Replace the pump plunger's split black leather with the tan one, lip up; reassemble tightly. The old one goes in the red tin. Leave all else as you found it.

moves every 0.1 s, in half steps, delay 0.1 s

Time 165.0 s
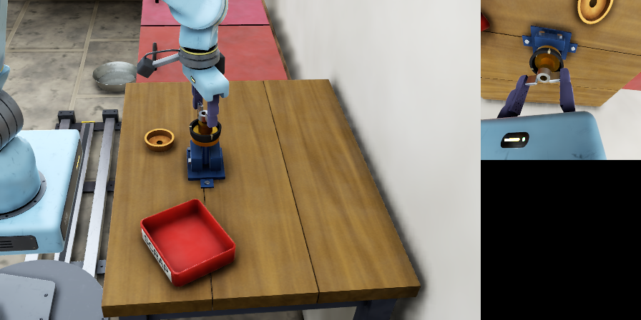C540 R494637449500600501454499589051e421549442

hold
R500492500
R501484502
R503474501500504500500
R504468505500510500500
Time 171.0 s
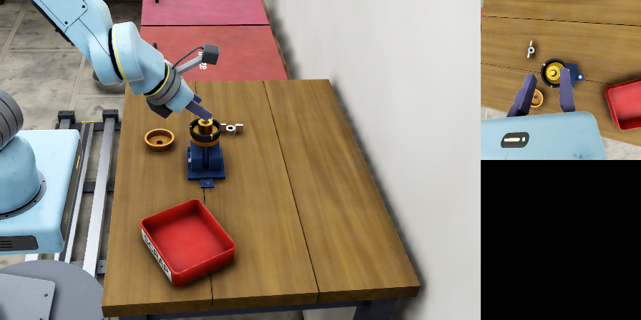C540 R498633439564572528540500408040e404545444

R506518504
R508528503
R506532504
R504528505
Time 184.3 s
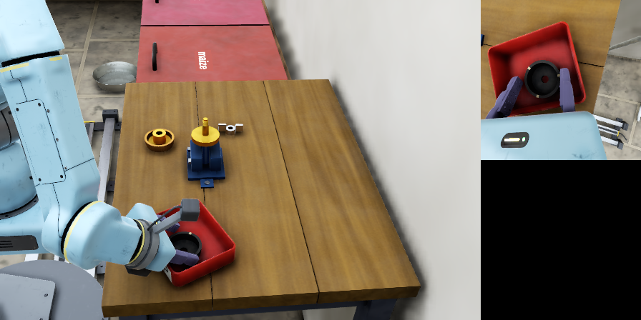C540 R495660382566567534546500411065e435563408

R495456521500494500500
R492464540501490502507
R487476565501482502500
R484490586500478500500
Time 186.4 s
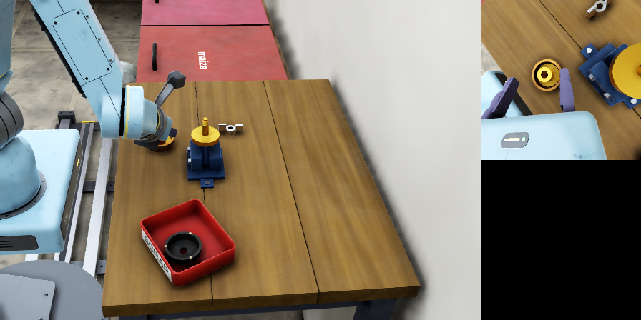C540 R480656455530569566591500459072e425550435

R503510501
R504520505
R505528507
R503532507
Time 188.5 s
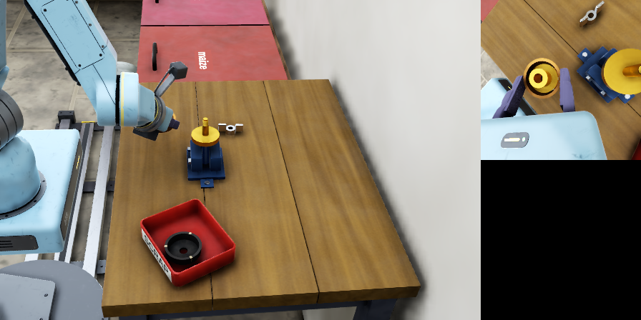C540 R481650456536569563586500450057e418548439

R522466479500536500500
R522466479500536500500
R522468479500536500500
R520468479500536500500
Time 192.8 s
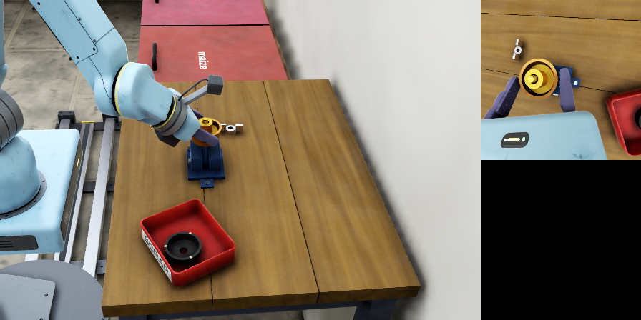C540 R501645436566569529541500409067e417548439

hold
R500492500
R500482500
R501468502
R501460504501498502500
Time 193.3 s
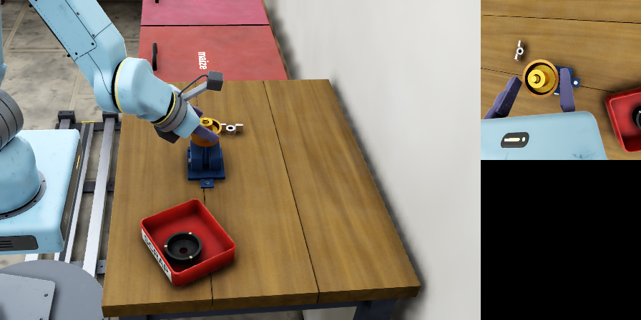C540 R501642437566569530541500409067e416547440

R505462513498490507500
R508474525494480511497
R515496537490470517500
R517514547485460523500
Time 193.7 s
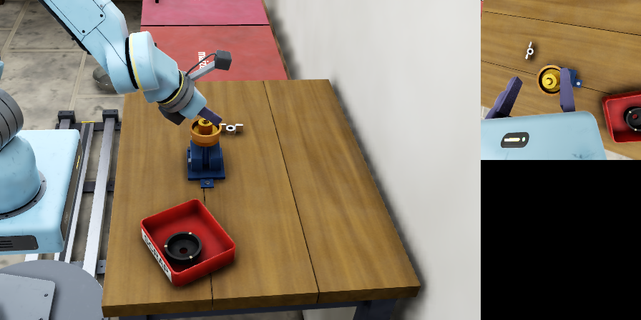C540 R502635440559573534550500413064e411546442

R521526554480454525500
R519528555475452525500
R522530556475452523500
R523530553474452521500
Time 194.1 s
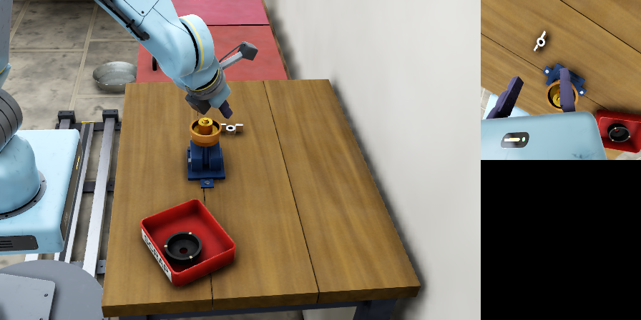C540 R507641452531587537576500435064e423549443

R523530553471450518500e565526517
R522530551469450514500
R523530547468452511500
R524534544469454508500
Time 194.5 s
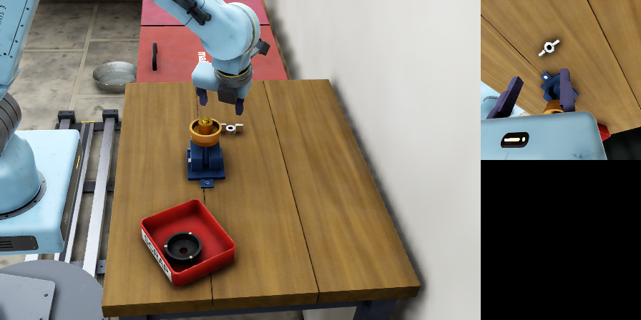C540 R512647464508597524595500468064e437555447

R521536537470456505500
R515534526473462502500
R509528518481472501500
R506520509489484500500
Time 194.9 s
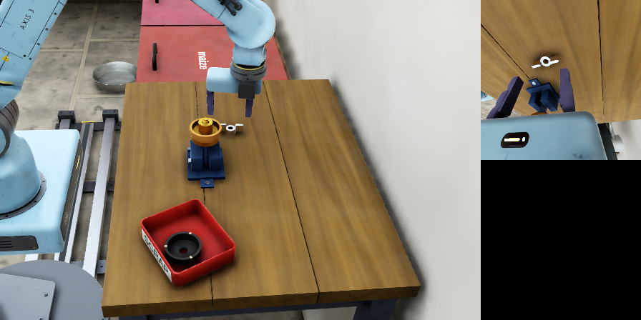C540 R516655471500600504600500498064e447561455

R503510501496492500500
hold
hold
hold
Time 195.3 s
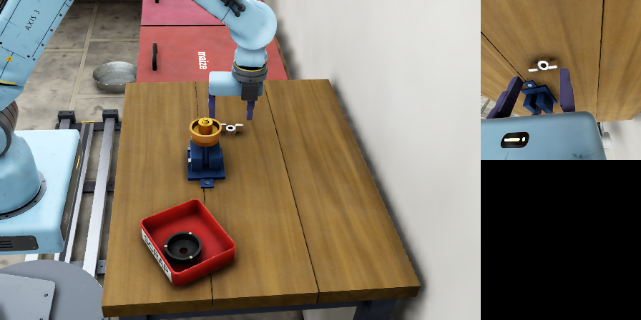C540 R517656472500600500600500503064e449562457

hold
R500510500498502501500
R500520500498504501500
R500530500500506500500
R499532498
R497528499500502500500
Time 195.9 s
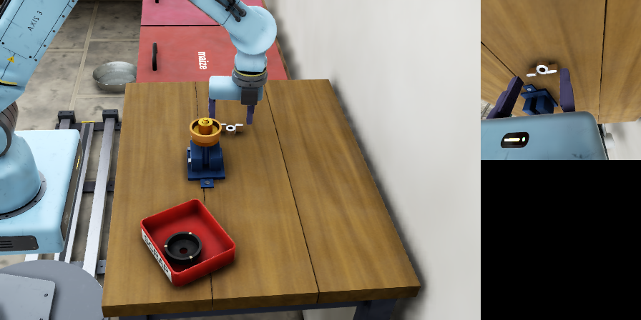C540 R517660472500600500600500501064e451563458

R496518500500500500479
R494508500
R492504501
hold
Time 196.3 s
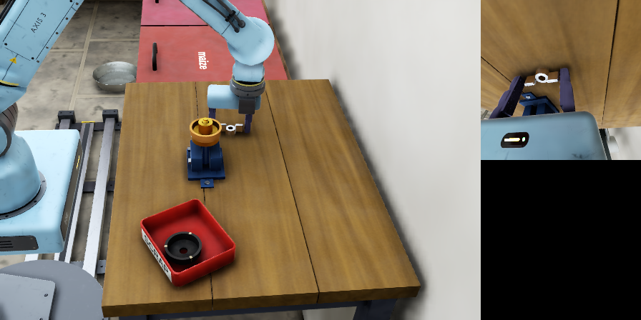C540 R516665471500600500600500500056e452564459

hold
R500500500
hold
R500500500500502500490
hold
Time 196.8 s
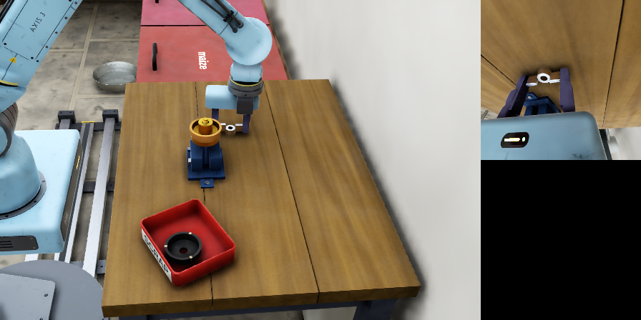C540 R515665472500600500600500500051e452564459

hold
hold
R500494500
R500486500
R500472500
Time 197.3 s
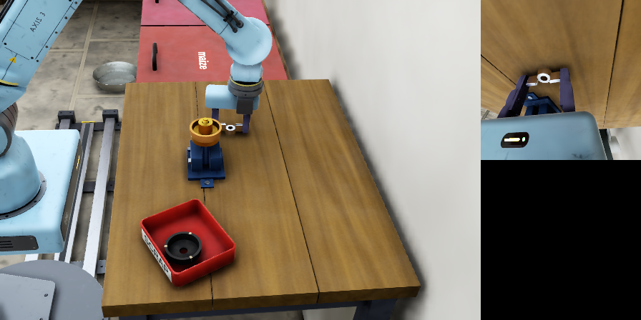C540 R515664472500600500600500499051e451564459

R499460498500498500500
R499444498
R499430496500496500500
R496424489500494500500
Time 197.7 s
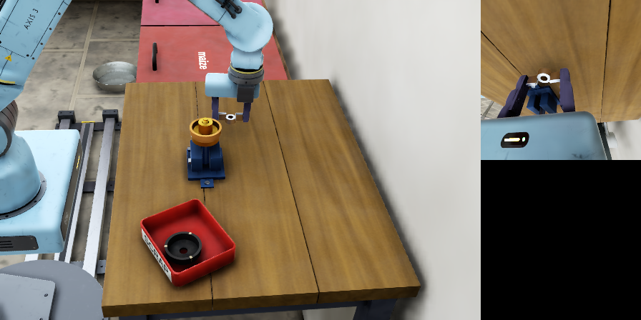C540 R515656471500600500600500500051e447561458

R489428477500492500500
R482436460500492500500
R476450445500492500500
R470464430500492500500
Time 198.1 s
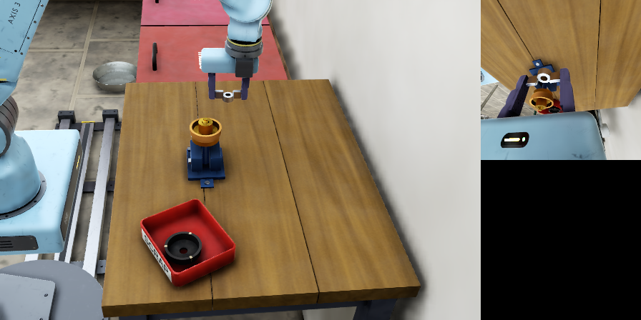C540 R513640466500600500600500505051e439556454

R465474423500492500500
R468478429500492500500
R473480442498494501500
R482486460498496501500
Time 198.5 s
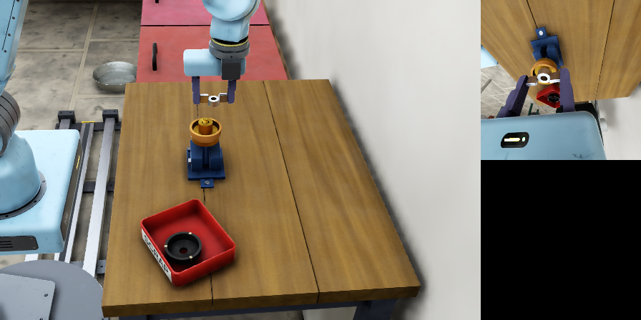C540 R506633451501600500599499512051e430552449

R490490476
R496496491
hold
hold
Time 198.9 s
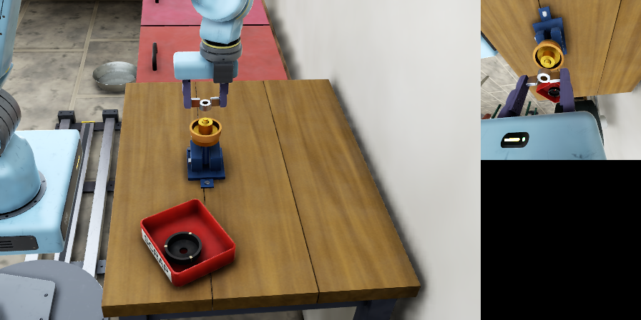C540 R503631445500600500599500513051e427550447

R500500500
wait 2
R500506500
R500512500503498501500
R502518499
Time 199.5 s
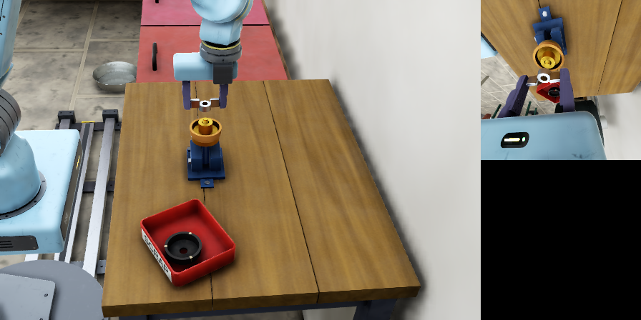C540 R503632445500600500599500514051e427551447

R502524499
R500522500
R500516500
R500510500
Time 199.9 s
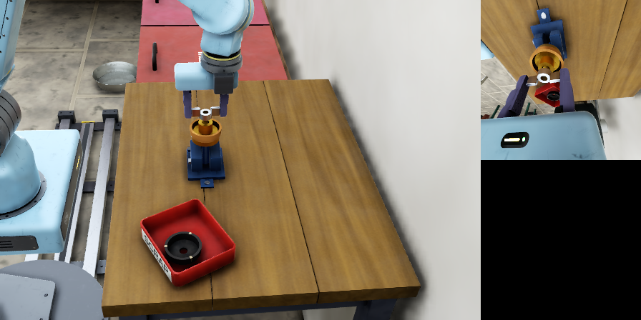C540 R503637445500600501599500514051e429551447

R500506500500502500500
R500502496500514500500
R502502493500528500500
R500502489500546500500
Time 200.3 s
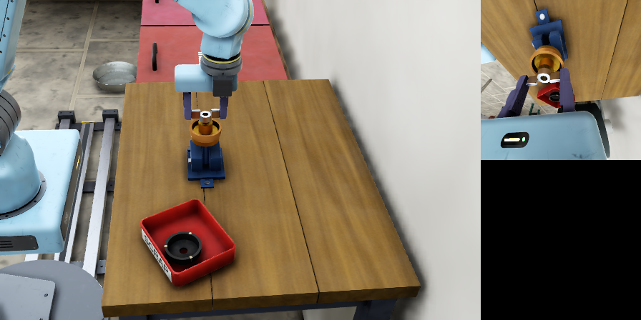C540 R503637445500600501600500507051e430551447

R499502486498560501500
R496502484498566501500
R496502484498566501500
R494502485498566501500
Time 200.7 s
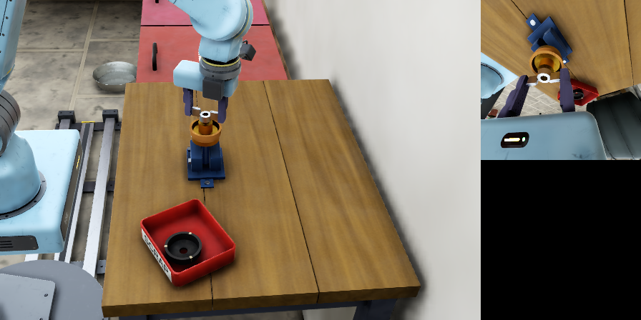C540 R503637442500600501593500464051e429551448

R492502486498568501500
R490502487498566501500
R489500487498566501500
R487500490498566501500
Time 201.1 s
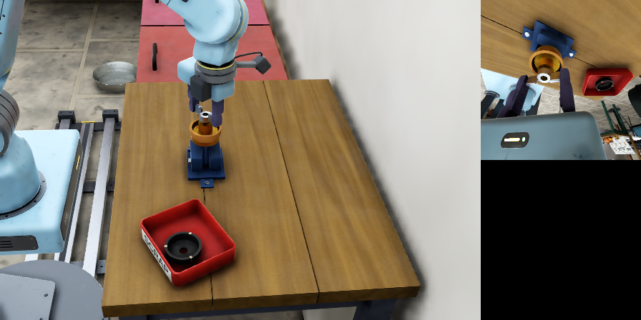C540 R501637439501600501564500424051e428551449

R487498490499566503500
R486496493499566503500
R487496494498564501500
R488494496498552501500
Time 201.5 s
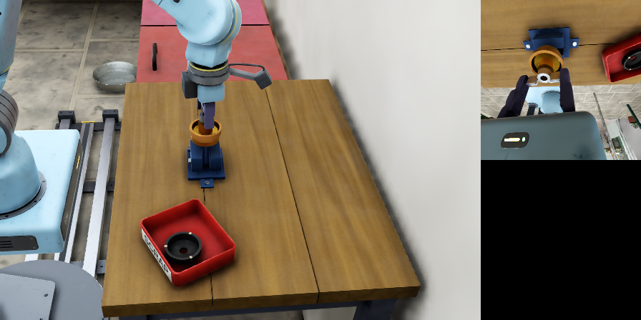C540 R498637438501600500520500402051e426550450

R492494497499536503500
R497494497498520501500
R499494496
hold
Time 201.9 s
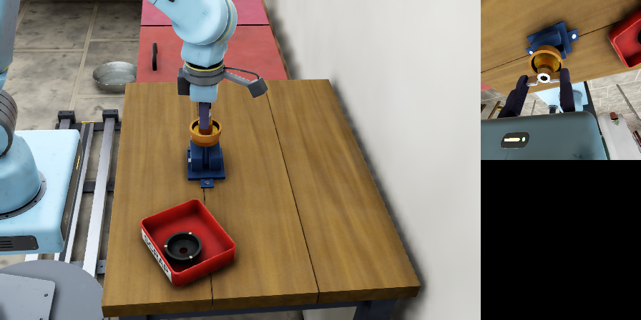C540 R497637438501600500497500400051e424550451

R501494497500500500500
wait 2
R500496496500500500511
R500498496
R502500495
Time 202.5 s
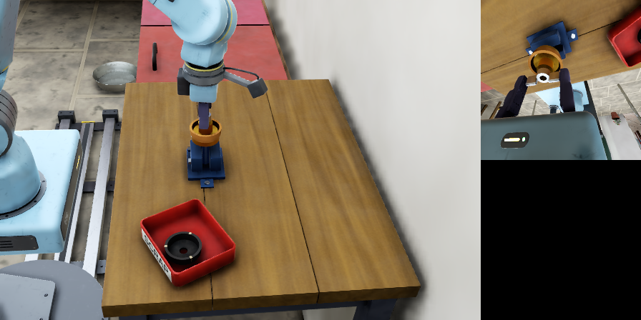C540 R496637437501600500496500400058e424550451

R509500494
R519496495e515504494
R529494502e522506496
R522496517
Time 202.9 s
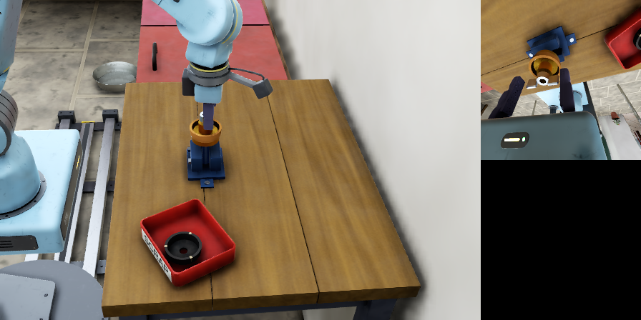C540 R499637436500600500496500400062e426550450

R507496529500496500500
R483496517500486500500
R463498499500476500500
R451500500500470500500
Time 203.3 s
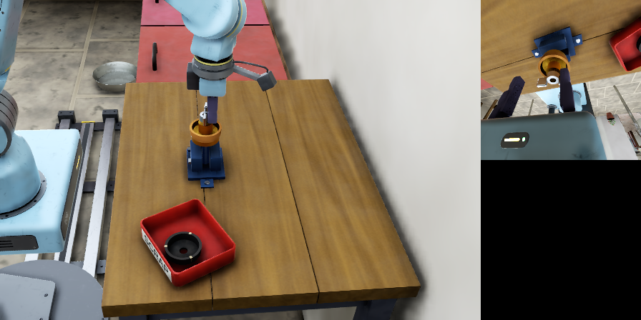C540 R499636440500600500503500400062e427550451

R448500516500464500500
R465500537500462500500
R486500551500462500500
R515502550500462500500
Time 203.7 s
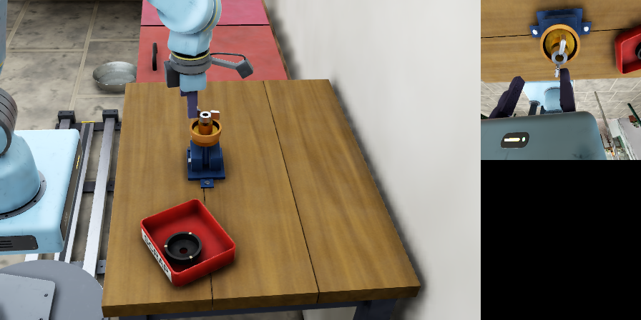C540 R491636445501600500530500404062e418548450

R536500537500462500500
R552502512501464502500
R552502486501462502500
R538502459500462500500
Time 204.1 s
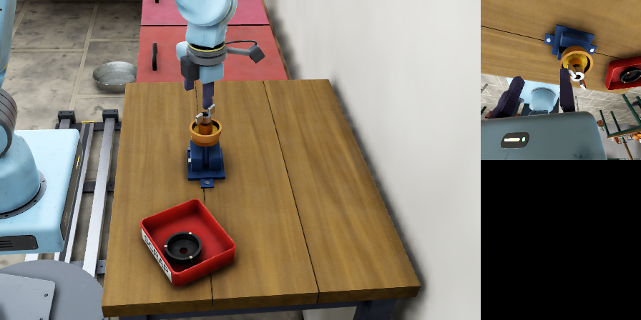C540 R498636450500600500555500417062e423549452

R515500445501462497500
R485500446502462499500
R462500457500462500500
R446500483500462500500
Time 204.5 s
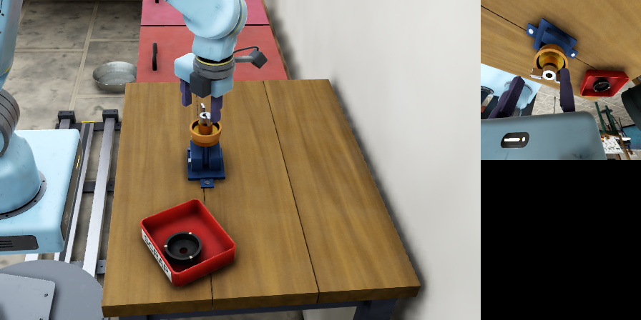C540 R499636440500600501577500436062e427550449

R445500509500462500500
R460500535500462500500
R479500549500464500500
R508502553500462500500
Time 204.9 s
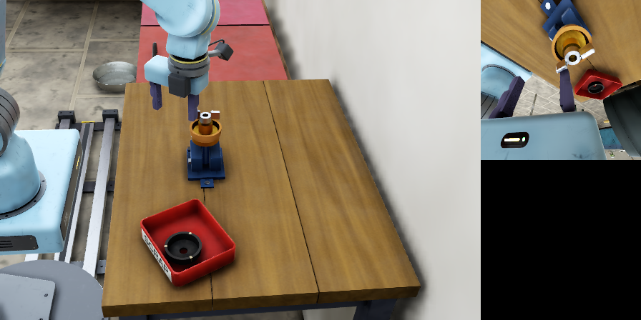C540 R490636443501600501592500460062e418548448

R534500542500462500500
R550502519501462502500
R553502492500464500500
R544502465500464500500
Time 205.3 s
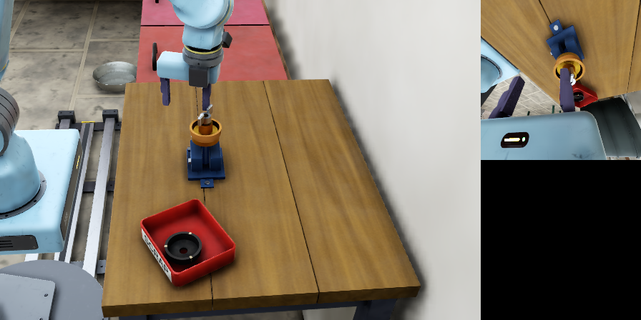C540 R497637450500600501599500488062e423549450

R524500447500462500500
R494500442500462500500
R469500450499462498500
R451500474499462498500
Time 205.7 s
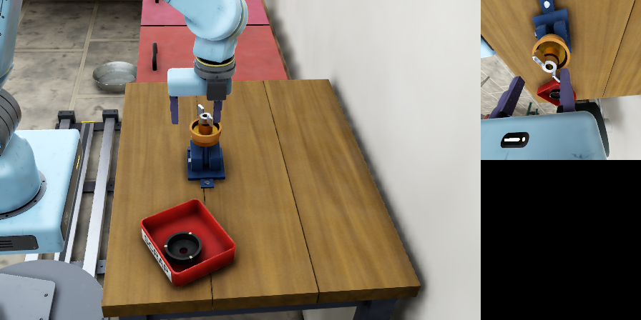C540 R499637440500600500599500516062e427550447

R444500501500462500500
R455500528500462500500
R475500546500464500500
R502500553501462502500
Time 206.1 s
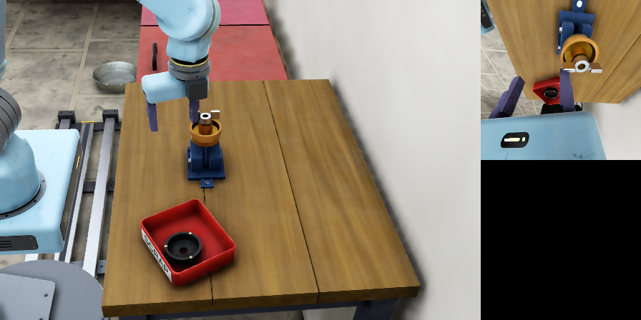C540 R490637441501600500590499544062e418548446

R527500547501462502500
R548502524500462500500
R556502501500462500500
R547500473500464500500
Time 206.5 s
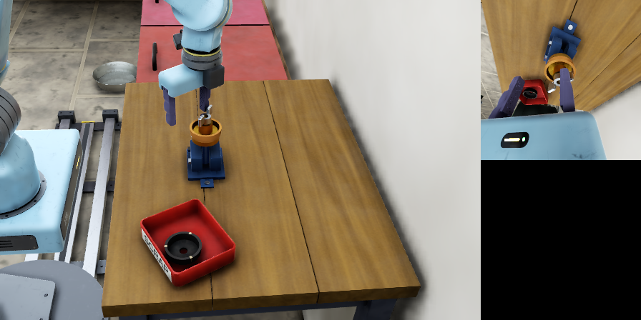C540 R496637449500600500574500568062e422549447

R533502453500464500500
R504500445502462499500
R478500449501462497500
R455500468499462498500
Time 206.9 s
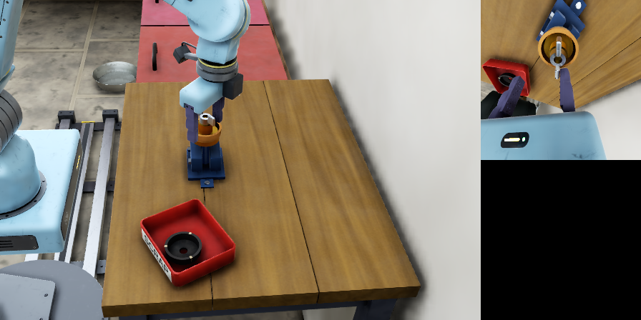C540 R501637439499600501552500586062e428551444

R446500493498462501500
R453500523498462501500
R468500543500464500500
R491502549500466500500
